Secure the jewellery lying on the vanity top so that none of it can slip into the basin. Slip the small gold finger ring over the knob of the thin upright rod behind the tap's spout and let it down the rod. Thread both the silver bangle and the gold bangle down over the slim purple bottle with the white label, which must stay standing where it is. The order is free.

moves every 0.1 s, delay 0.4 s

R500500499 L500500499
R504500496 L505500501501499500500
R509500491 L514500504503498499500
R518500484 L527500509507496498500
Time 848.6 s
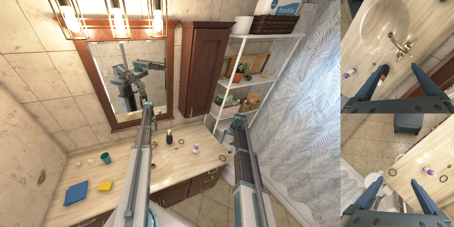C536 R611676390500600500410500543080e603614367 L458676432500600500409500543080e461614406

R527500478 L539499513510493498500
R533500473 L547497515511491498500
R536500470 L551496517512491497500
R536500469 L551495518513491497500
R536501469 L552494518514491497500
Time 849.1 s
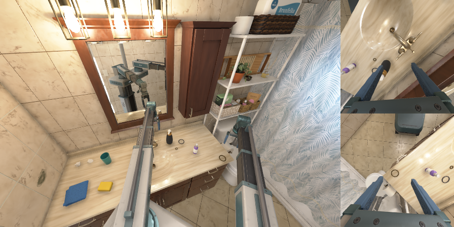C536 R618676384500600500410500543080e609614361 L469676436502600509407498537080e469614405

R536501470 L552492517513491497500
R537500470 L552491517513491497500
R537500470 L552489518513491497500
R537500469 L552488518513491497500
R534500471 L549488517513492497500
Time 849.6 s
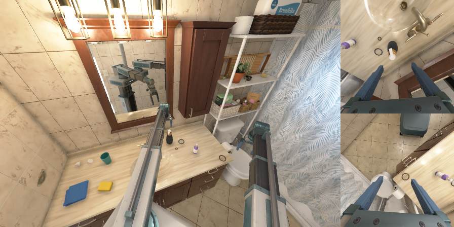C536 R637676369500600500410500543080e624614348 L496673445503595531402496520080e491614400

R530500474 L544488515511493497500
R524500480 L534490512509494498500
R517500485 L524493508506496499500
R510500491 L514496504504498499500
R504500495 L506498501502499499500
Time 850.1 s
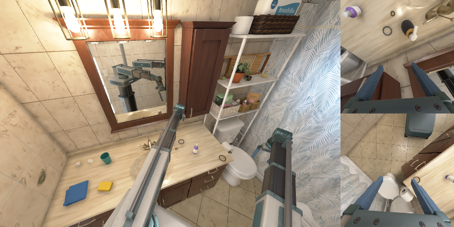C536 R655676354500600500410500543080e640614335 L522667455501585552400498504080e514614398

L502499500
R500500499
hold
hold
hold
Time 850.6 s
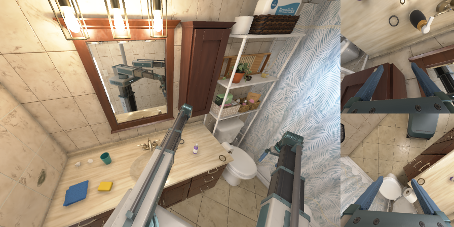C536 R661676350500600500410500543080e644614331 L530665457500582557400500499080e521614397

hold
hold
R498500499 L498500499
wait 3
R500501500
R500503500 L500502499
R499506499e500506500 L500506499e501506499
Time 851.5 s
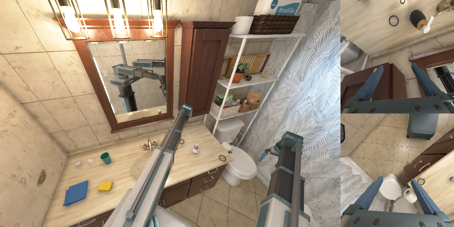C536 R661676350500600500410500543080e644614331 L529665457500582557400500500080e521614397

R499511499e499510499 L500510499e500510499
R499514499e500514500 L499514499e500514500
R500518500e500518500 L499518499e500518500
R500522500e500520500 L499522499e500520501
R500526499e500522500 L500526499e501522502
R499529499e499523499 L500529500e501523504
R499530499e500523500 L500529500e501523504
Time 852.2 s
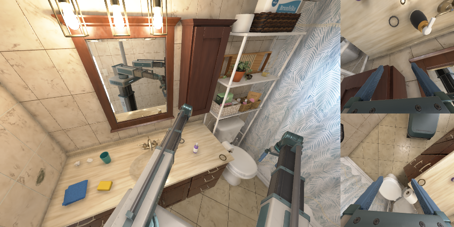C536 R661676350500600500410500543080e644615331 L529665457500582557400500500080e521615397

R500530500e500523500 L499528499e500523502
R500530499e500523500 L499527499e500523500
R500529499e500523500 L499526499e500523500
R499529499e499523500 L499526499e500523500
R499529499e500523500 L499526499e500523500
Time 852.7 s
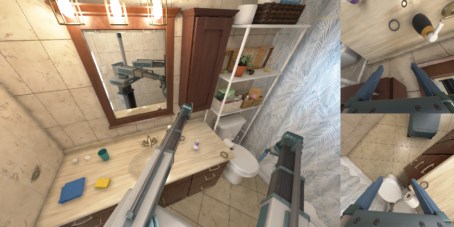C536 R661676350500600500410500543080e644615331 L530665457500583556400500500080e521615398

R499530499e500523500 L500528500e501523502
R500529500e500523500 L500526500e501523501
R500529500e500523500 L500526499e500523500
R500529499e500523500 L499526499e500523500
R499529499e500523500 L499527499e500523501
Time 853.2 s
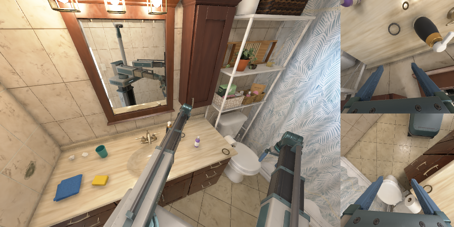C536 R661676350500600500410500543080e644615331 L529665457500583556400500500080e521615398

R500529499e500523500 L500527499e500523501
R500529500e500523500 L500527499e501523501
R500529500e500523500 L500527499e501523501
R499529500e499523500 L499526500e500523500
R499530499e499523500 L499527500e500523501
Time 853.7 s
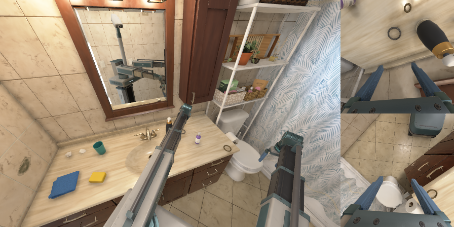C536 R661676350500600500410500543080e644615331 L529665457500583556400500500080e521615398

R499530499e500523499 L499527499e500523501
R500530499e500523500 L500527499e501523501
R500530499e500523500 L500527499e501523501
R500530500e500523500 L500527500e501523501
R500530500e500523500 L500527500e500523501
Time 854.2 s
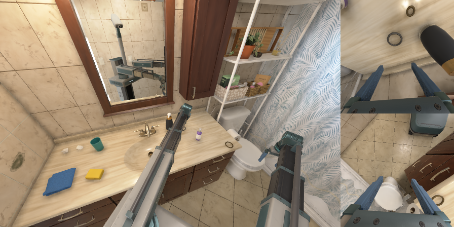C536 R661676350500600500410500543080e644615331 L529665457500583556400500500080e521615398

R499529500e500523500 L499526499e500523500
R499529499e499523499 L499526499e500523500
R499528499e499523500 L499526499e500523500
R500526499e500523500 L500524500e501523499
R500522500e500522500 L500520500e501522497
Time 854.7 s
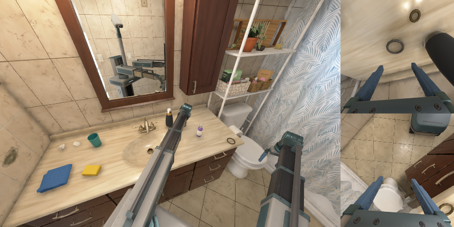C536 R661676350500600500410500543080e644615331 L529665457500583556400500500080e521615398

R500517500e500517500 L500515499e501517497
R500511499e500510500 L500510499e500510498
R499505499e500505499 L500505499e500505500
hold
hold
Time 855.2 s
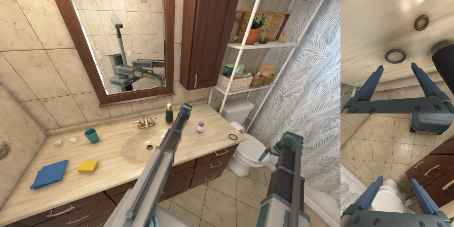C536 R661676350500600500410500543080e644614331 L529665457500582557400500499080e521614397

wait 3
R500501500
R500502500 L499501500
R500503499 L499503500
R500504499 L500503500
R500504499 L500503499
R500504500 L500504499
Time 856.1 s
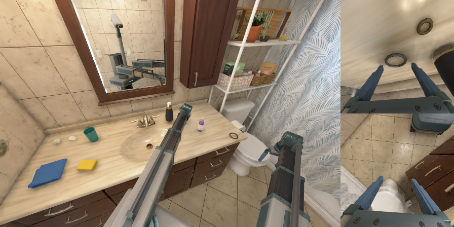C536 R661676350500600500410500543080e644614331 L529665457500582557400500500080e521614397

R499505500 L499505499
R499505500 L500505500
R499505499 L500505500
R500505499 L500505500
R500505499 L499505499
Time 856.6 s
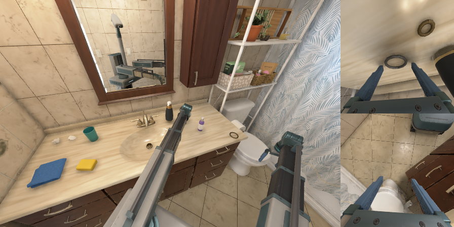C536 R661676350500600500410500543080e644614331 L529665457500582557400500500080e521614397

R500499500e500499500 L500500500e501499500
R499498501
hold
hold
hold
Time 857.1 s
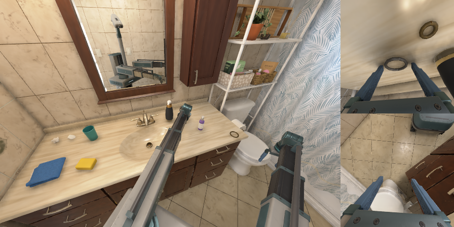C536 R661676350500600500410500543080e644613332 L530664458500581559400500500080e521613397

L499500499
hold
R500499499 L499499499
hold
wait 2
L500500500500500500493
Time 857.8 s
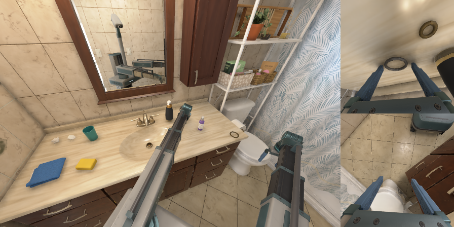C536 R660676350500600500410500543080e644614331 L529665457500582557400500500080e521614397

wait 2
L500500499500500500493
hold
L500500499500500500493
hold
L499500499500500500493
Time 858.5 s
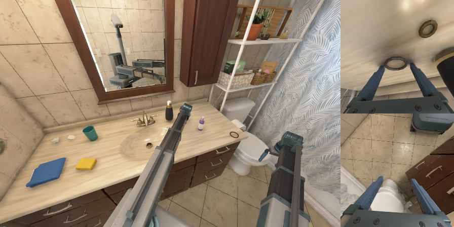C536 R661676350500600500410500543080e644614331 L529665457500582557400500500068e521614397

hold
L499500500500500500493
L500500500
hold
hold
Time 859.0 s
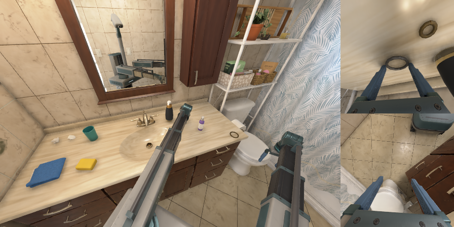C536 R660676350500600500410500543080e644614331 L529665457499582557400500500063e521614397

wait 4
L500500500
hold
hold
L500500499
R500498500 L500498499
R500493500e500493500 L500493499e500493500
R499486500e500486500 L500486499e499486500
R499480499e500481500 L500480499e499481499
R499474499e500478500 L499474500e499478498
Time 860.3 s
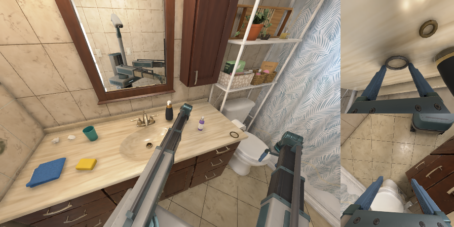C536 R661676350500600500410500543080e644613331 L530665457499582557400500500063e521613397

R500471499e500477500 L499471500e499477496
R500471500e500477500 L500471499e499477496
R500471500e500477500 L500472499e500477497
R500472500e500477500 L500474500e500477499
R499471499e500477500 L499474500e499477500
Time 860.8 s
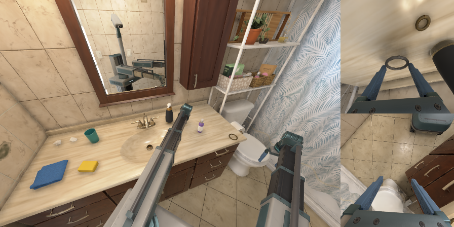C536 R660676350500600500410500543080e644612331 L530664457500581558400500500063e521612397

R499471499e500477500 L499473499e499477499
R500471499e500477500 L499473499e499477498
R500471500e500477500 L500474499e500477499
R500471500e500477500 L500473500e500477499
R499471499e500477500 L500473500e500477499
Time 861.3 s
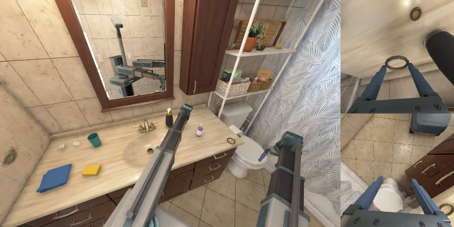C536 R660676350500600499410500543080e644612331 L530664457499581559400500500063e521612396

R499473499e500477500 L500476499e499477501
R500479499e500479500 L499482499e500479504
R500488500e500487500 L499489499e499487503
L500497500
hold
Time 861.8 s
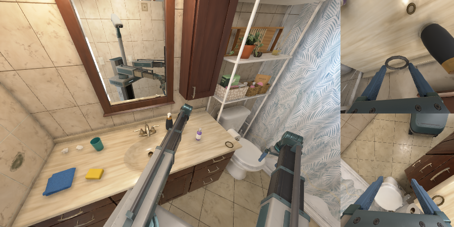C536 R660676350500600500410500543080e644612331 L530664457499581559400500500063e521612397

hold
hold
L505500493500501500500
L512500486500503500500
L521499477501505500500
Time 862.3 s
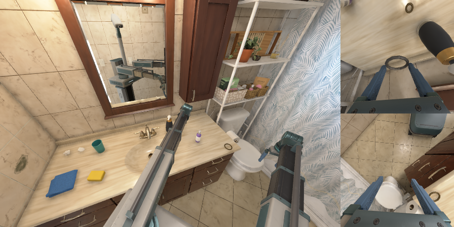C536 R660676350500600500410500543080e644614331 L530665457499582557400500500063e521614397

L527499471501506499500
L532499466501507499500
L534500465500508500500
L534500464500508500500
L534500464500508500500
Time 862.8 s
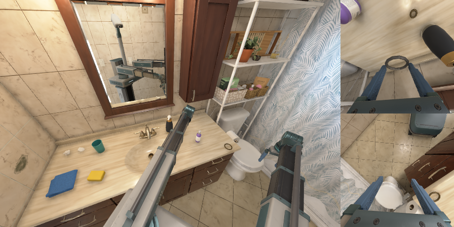C536 R660676350500600499410500543080e644614331 L538664449503581558400500506063e526614389

L531499467500507499500
L527500472500506499500
L520500479500504500500
L513500485500503500500
L507500492500502500500
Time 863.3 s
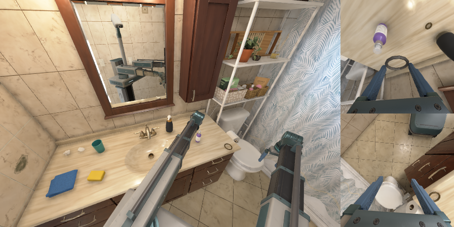C536 R660676350500600500410500543080e644614331 L556664431511581558402500519063e536614373

L503500496
hold
hold
hold
L501500500
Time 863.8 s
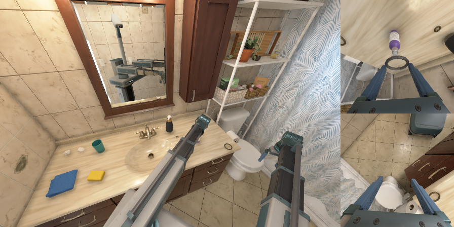C536 R660676350500600500410500543080e644614331 L562664424514581557403500524063e539614367

L503500500
hold
hold
hold
hold
hold
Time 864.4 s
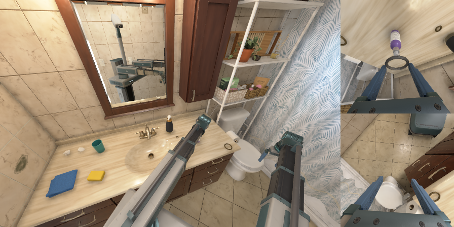C536 R660676350500600500410500543080e644614331 L563664424514581557403500524063e540614367

R499502499 L500502500
R499506499e500506500 L500506500e500506500
R500513500e500512500 L500512499e500512500
R500519500e500518500 L499519499e500518500
R500525499e500522500 L499525500e500522502
R499530499e500523500 L499530500e501523504
R499530500e500523500 L500529499e501523503
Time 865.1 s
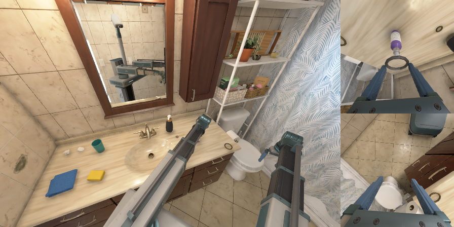C536 R660676350500600500410500543080e644614331 L563664424514581557403500524063e540614367

R500530500e500523500 L500528499e501523502
R500529500e500523500 L500526499e500523500
R500530499e500523500 L500527500e500523501
R499529499e500523500 L500526500e500523500
R499529499e500523500 L499526500e500523500
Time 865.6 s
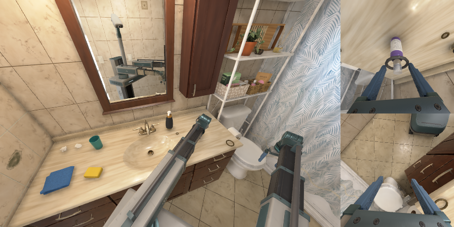C536 R660676350500600500410500543080e644614331 L563665424514582556403500524063e541614368

R499530500e500523500 L499527499e500523500
R500529500e500523500 L499527499e500523500
R500529500e500523500 L500526500e500523500
R500527499e500523500 L500524500e500523499
R499523499e500523500 L500520499e499523496
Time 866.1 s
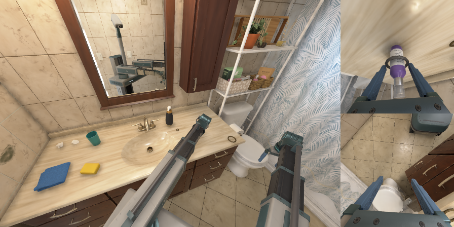C536 R660676350500600500410500543080e644614331 L563665424514582556403500524063e541614368

R499515499e500515500 L499513499e499515497
R500506500 Le499506499
hold
hold
hold
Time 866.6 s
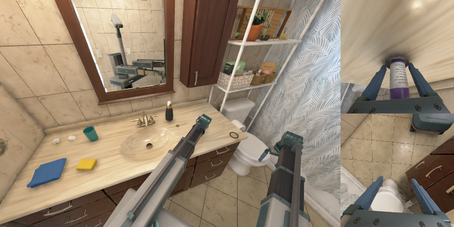C536 R660676350500600500410500543080e644614331 L563664424514581557403500524063e540614367

L500501499500500500517
hold
hold
hold
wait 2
L499500500
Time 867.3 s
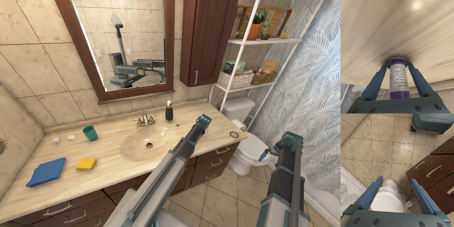C536 R661676350500600500410500543080e644614331 L563664424514581557403500524070e540614367

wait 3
R499497499 L500497500
R499491499e500491500 L500491500e500491500
R499485500e500485500 L500485499e500485500
R500483500e500483500 L499483499e500483499
R500488500e500488500 L499488499e500488500
hold
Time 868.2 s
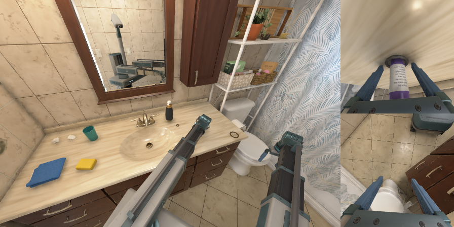C536 R660676350500600500410500543080e644613331 L563664424514581557403500524080e540613367

L500500500
hold
hold
L498500490500501500500
L497500480500503500500
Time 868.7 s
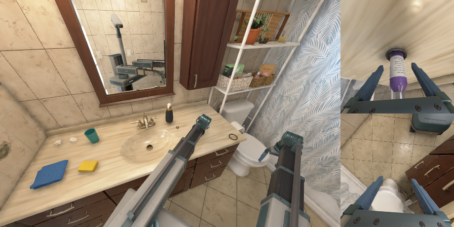C536 R661676350500600500410500543080e644614331 L563664424514581557403500524080e540614367

L500500466500505500500
L506500457500507500500
L517501454500508500500
L528501458499508500500
L541501467499508500500
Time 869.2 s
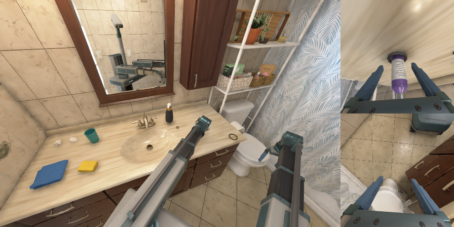C536 R661676350500600499410500543080e644614331 L563664416516581557404500528080e538614360

L548501476499508500500
L552501485499508500500
L553501491499509500500
L554501498499509500500
L554501504500508500500
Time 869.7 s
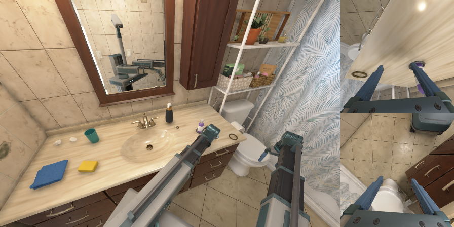C536 R661676350500600500410500543080e644614332 L580664397524581553409500541080e547614345

L554500509500508500500
L552500513500509500500
L546501517499508500500
L538500519499507500500
L526500517500505499500
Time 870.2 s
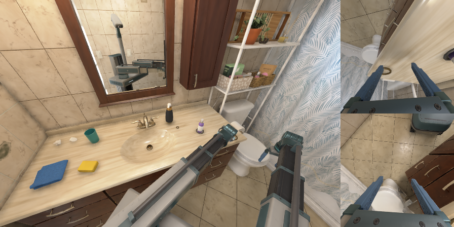C536 R660676350500600500410500543080e644614331 L608665397531582549416499555080e569614349

L515499513500503499500
L507500507
L503500503500501500500
hold
hold
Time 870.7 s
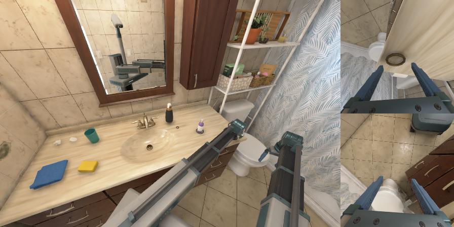C536 R661676350500600500410500543080e644614331 L626665405536582544423500563080e584614361

hold
R499502499 L500502500
R499506499e500506500 L500506500e500506501
R499510500e500510500 L500510500e500510500
R500510500e500510500 L499510500e500510500
hold
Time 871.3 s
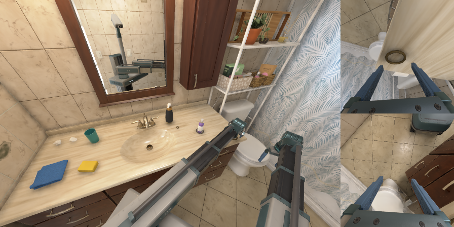C536 R660676350500600500410500543080e644614331 L627665406537582544423500564080e585614362

hold
hold
hold
hold
hold
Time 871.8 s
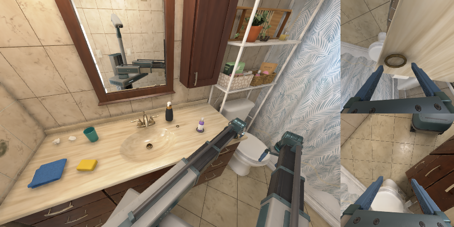C536 R661676350500600500410500543080e644614331 L627665406537582544423500564080e585614362

R499501500 L500501499
R499503500 L500503499
R499504499 L499504499
R500504499 L499504500
R500504499 L499504500
R500504500 L500504500
R499504500 L500504500
hold
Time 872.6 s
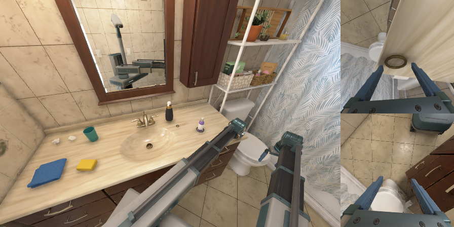C536 R660676350500600500410500543080e644614331 L627665406537582544423500564080e585614362

L499501499
hold
hold
L500501500500500500493
hold
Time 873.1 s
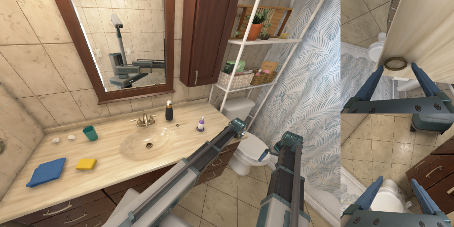C536 R660676350500600500410500543080e644614331 L627665406537582544423500564080e585614362

hold
L499500499
L499500499500500500493
hold
L500500500500500500493
hold
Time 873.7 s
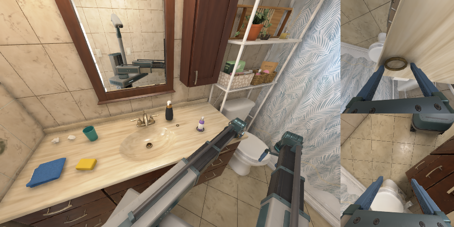C536 R660676350500600500410500543080e644614331 L627665406536582544423500564073e585614362

L499500500500500500493
hold
L499500499500500500493
L500500499500500500504
hold
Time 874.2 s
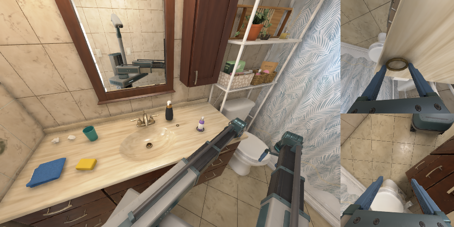C536 R660676350500600500410500543080e644614331 L627665406536582544423500564062e585614362

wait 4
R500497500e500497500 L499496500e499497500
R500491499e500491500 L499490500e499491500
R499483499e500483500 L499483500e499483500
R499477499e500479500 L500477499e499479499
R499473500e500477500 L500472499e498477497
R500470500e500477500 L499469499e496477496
